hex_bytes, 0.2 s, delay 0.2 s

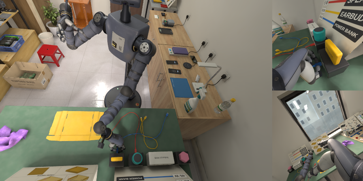R -314 432 677, 74 35 -57, -56 -14 -81, 96, tips 15 -12 123, 21 106 124, 4 106 125, -13 107 122, -28 104 102. L -8 883 134, 2 89 -45, -100 0 -5, 2, tips 17 -34 106, 19 -58 108, 7 -45 62, -10 -43 56, -22 -42 51. Base. Camera 917, 10 81 58, 99 -13 0

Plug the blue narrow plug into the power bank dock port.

80080080080080080000080080080080080080080080080080080080080080080082180A812800800800FFF8007F37F980380D7F3800800800800800800800800800800800800
